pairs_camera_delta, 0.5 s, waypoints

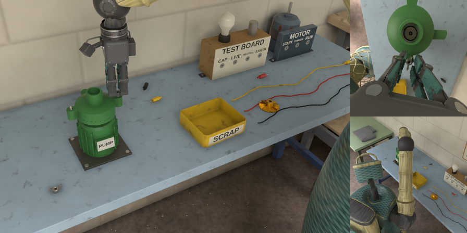R -153 -80 976, -5 79 61, -27 -60 75, 20. Camera 1519, 5 -79 -62

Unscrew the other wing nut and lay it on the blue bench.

position x=+0 y=+0 z=+0 rotation rx=+0.1 ry=-1.1 rz=-0.9 grip=-20
